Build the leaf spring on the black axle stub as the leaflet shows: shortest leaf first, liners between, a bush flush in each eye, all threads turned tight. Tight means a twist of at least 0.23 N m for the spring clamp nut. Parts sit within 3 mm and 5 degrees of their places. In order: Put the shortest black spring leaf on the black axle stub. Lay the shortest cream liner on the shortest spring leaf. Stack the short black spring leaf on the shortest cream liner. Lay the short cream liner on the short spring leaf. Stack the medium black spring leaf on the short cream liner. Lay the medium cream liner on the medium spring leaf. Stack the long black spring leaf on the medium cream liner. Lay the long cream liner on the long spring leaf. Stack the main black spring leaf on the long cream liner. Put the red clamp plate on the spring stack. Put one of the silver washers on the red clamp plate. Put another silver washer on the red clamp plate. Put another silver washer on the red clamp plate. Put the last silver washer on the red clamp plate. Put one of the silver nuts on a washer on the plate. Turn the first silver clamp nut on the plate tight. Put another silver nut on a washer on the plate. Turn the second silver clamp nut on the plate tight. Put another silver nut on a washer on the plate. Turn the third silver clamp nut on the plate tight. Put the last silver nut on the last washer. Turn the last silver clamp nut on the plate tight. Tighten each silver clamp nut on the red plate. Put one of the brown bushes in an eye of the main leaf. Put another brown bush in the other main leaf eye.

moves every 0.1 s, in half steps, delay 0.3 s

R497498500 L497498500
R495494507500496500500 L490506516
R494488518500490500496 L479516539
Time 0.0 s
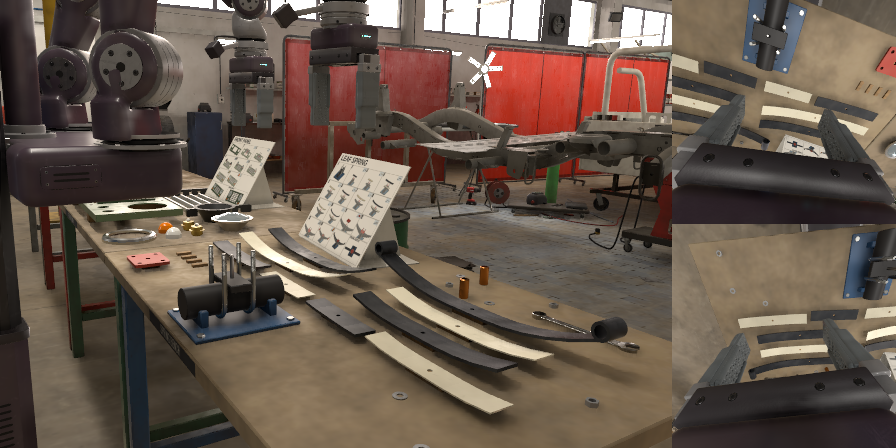C512 R504510459499600499439500579094e446414464 L460513547501600500438500579094e403417543

R490506535500480500500 L465526564
R485540553500470500500 L458532583
R482568562500464500500 L455536592
R485576566502462499495 L453538593
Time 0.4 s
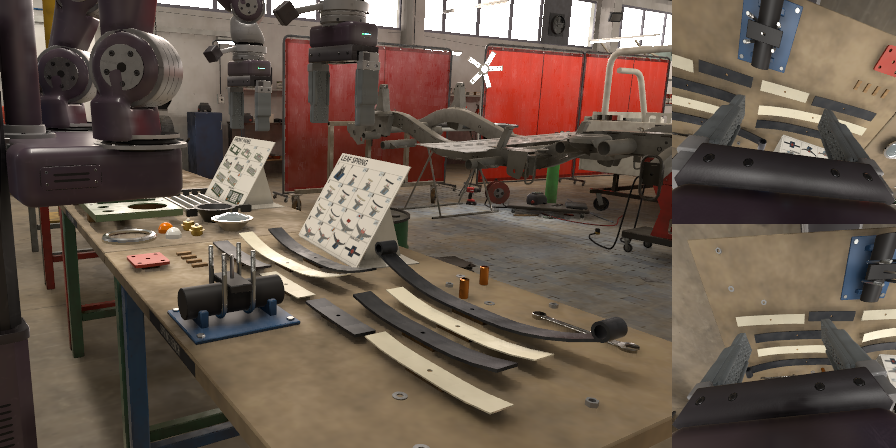C512 R504509461499600499435500576090e446414465 L457515552501600500438500579094e402417544

R487576564502462499500 L453538593
R485576563502462499497 L453538593
R482576562502462499500 L453538593
R484576564502462499497 L453540593
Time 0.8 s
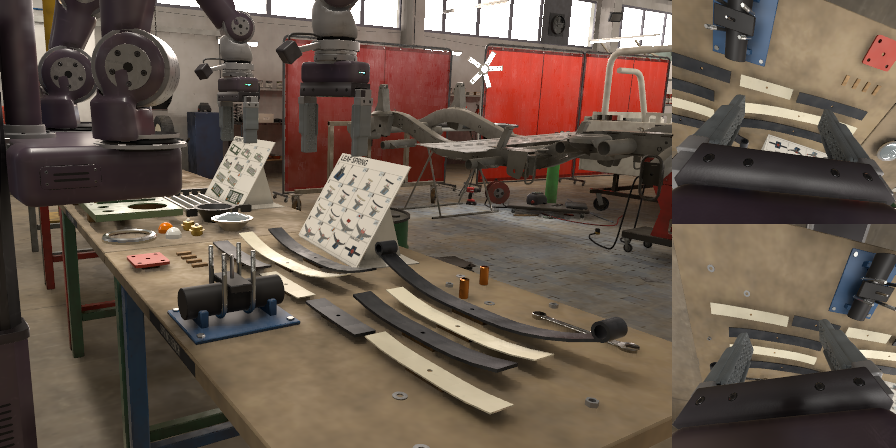C512 R501525475499600499416500554085e453417469 L447524573501600499438501579094e402418554

R484576564502462499500 L453538593
R484574564502462499500 L453538593501500502500
R484576564502462499500 L453538593
R484576564503462500495 L453538593
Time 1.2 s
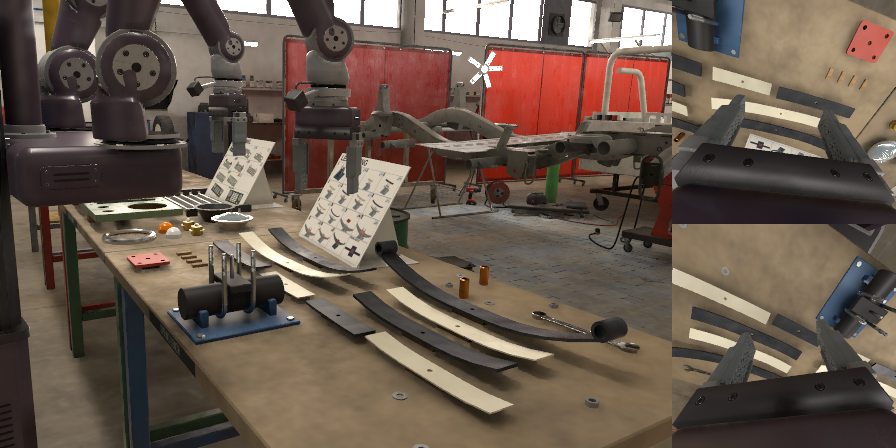C512 R498539486499600499406500533079e461422475 L440531590501600499438501579094e403421562

R484576564503462500500 L458536583
R485576563503462500497 L465530570
R485574563503462497500 L477518546
R485576563503462497500 L489506520
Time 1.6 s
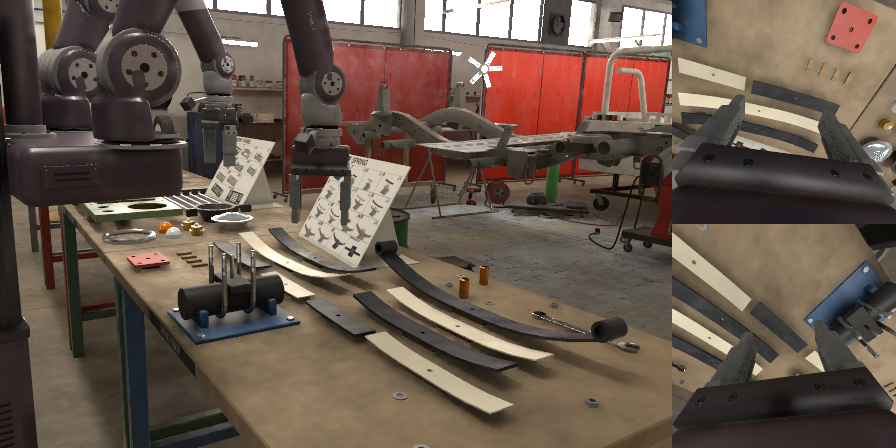C512 R495557502499600498400499503074e473434490 L430540611500600499438501579094e403429578

R485576563503462500500
R484576561503462500495
R485576563502462499500
R485574563502462499500
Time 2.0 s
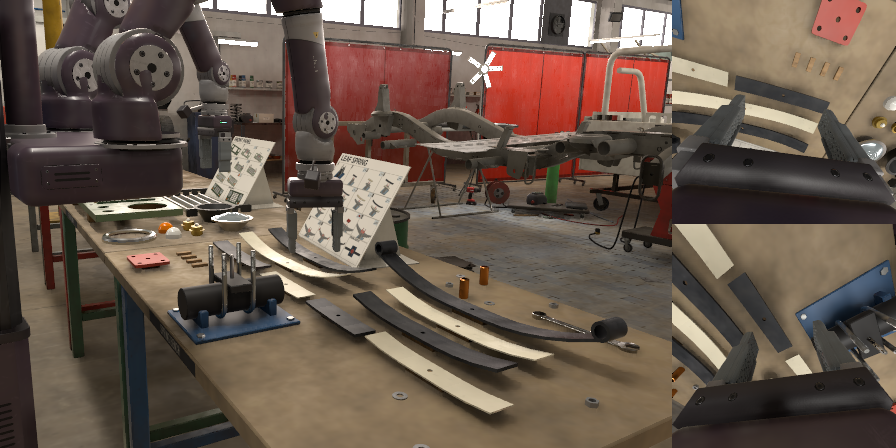C512 R492573515499600499403499476071e477448503 L427543617500600500438500579094e402431582

R485570560503464500500
R489560552504470499500
R492540533503480497500
R496518514502490499497
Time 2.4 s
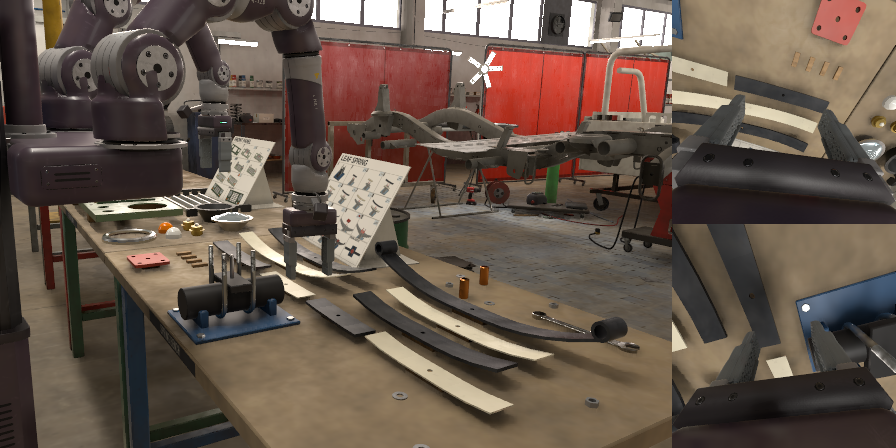C512 R489589528499600499413499451066e477463516 L427543617500600500438500579094e402431582

R498502501503498500497 L497498497
hold
R500498497500500500500
hold
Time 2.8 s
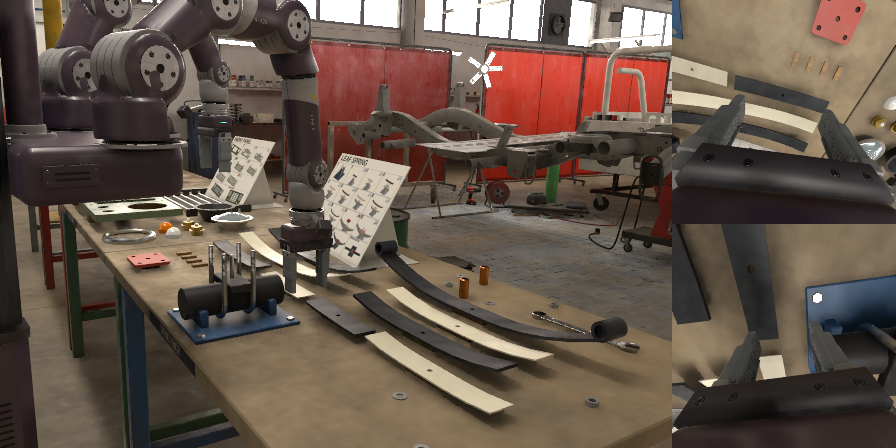C512 R488594532500600500418500443063e477469519 L427543618500600500438500579094e402431582

hold
hold
hold
hold
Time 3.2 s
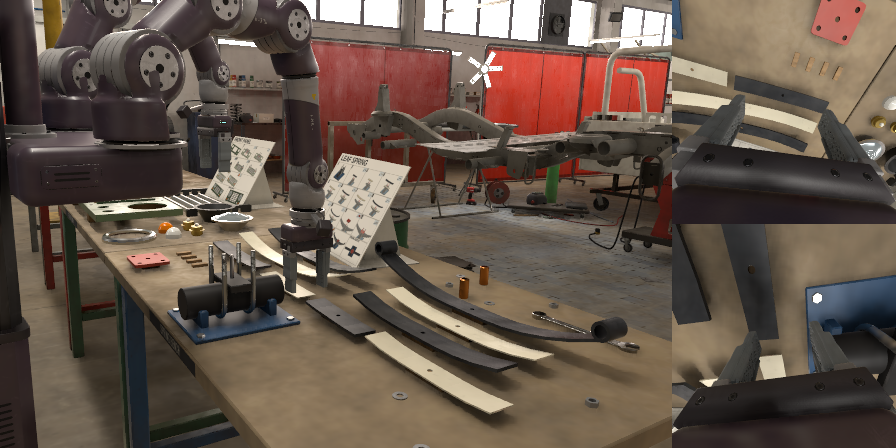C512 R488594532500600500418500443063e477468519 L427543618500600500438500579094e402431582

L499496496
R499498496
L499496496
hold
R499498498
hold
B504496494
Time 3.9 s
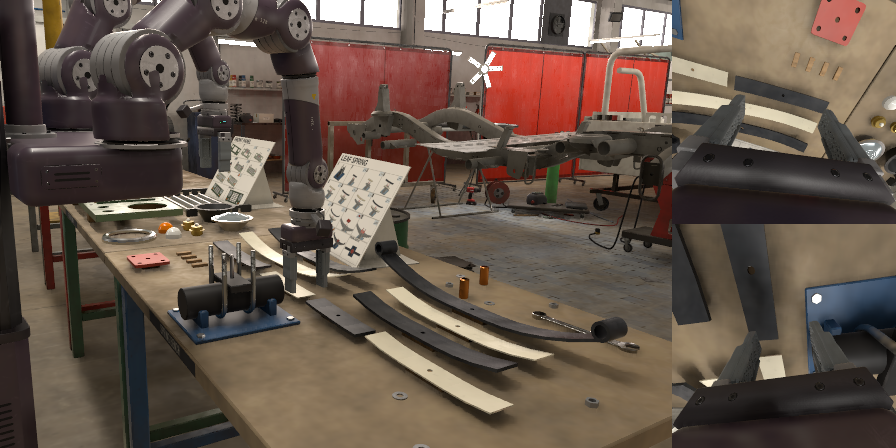C512 R488594532500600500418500443063e477468519 L426543617500600500438500579094e402431582

B513488480
B522480466
B526477461
B520482470
hold
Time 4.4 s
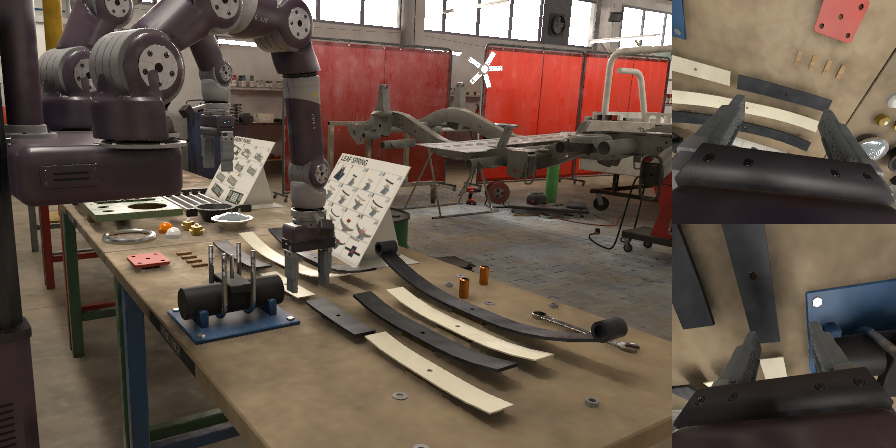C512 R493593528501600499416500446063e484468514 L434542616501600500441501581094e413431581

R486492502
hold
hold
hold
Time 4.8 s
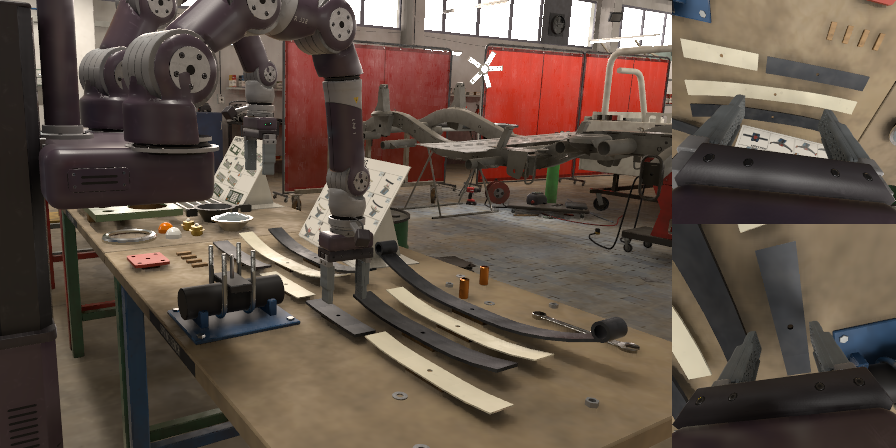C512 R507595519499600500412499452063e492468508 L455543610499600500447499585094e424430579

hold
hold
hold
hold
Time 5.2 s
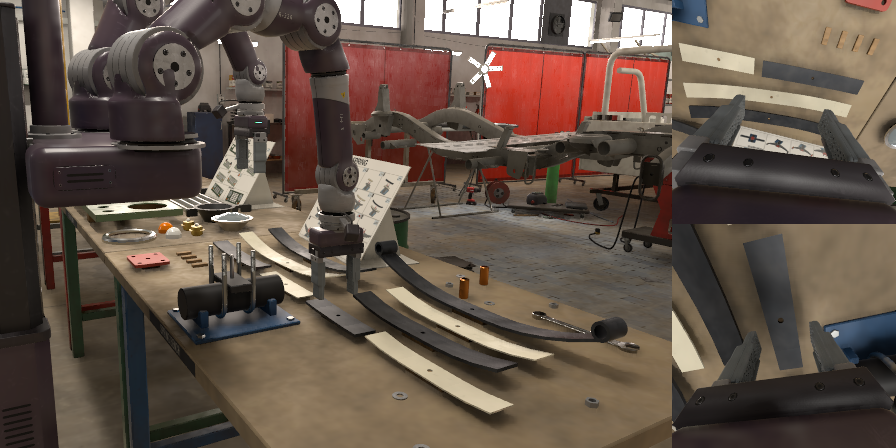C512 R504594520500600499412500452063e492468508 L451543612500600500447500585094e424431579

hold
hold
hold
hold
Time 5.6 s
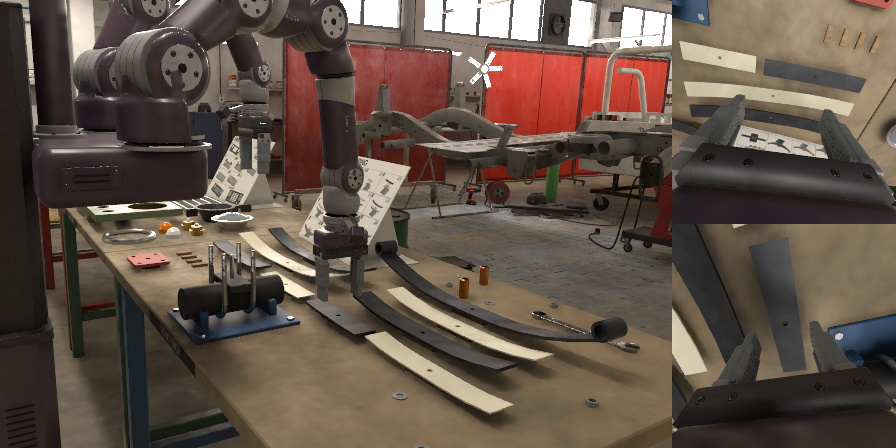C512 R504594520500600500412500452063e492468508 L452542611500600500447500585094e424431579

hold
hold
R497514497500500500496
R498532494502500499494
